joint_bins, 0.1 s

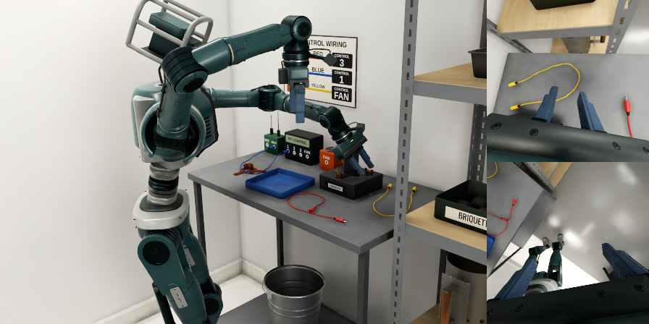R joints -14 132 37 95 -47 100 -152, 383 -327 441, 0 0 -100, 0 -100 0, 110. L joints 86 14 -92 70 64 -58 2, 651 8 156, 54 -20 -82, -77 -52 -38, 34. Torso joints 481. Base. Camera 223 -1622 752, 1 95 -32, 100 -3 -5

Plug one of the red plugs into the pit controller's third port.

128 128 128 128 128 128 128 255 125 118 126 122 142 117 142 79 127 128 128 128
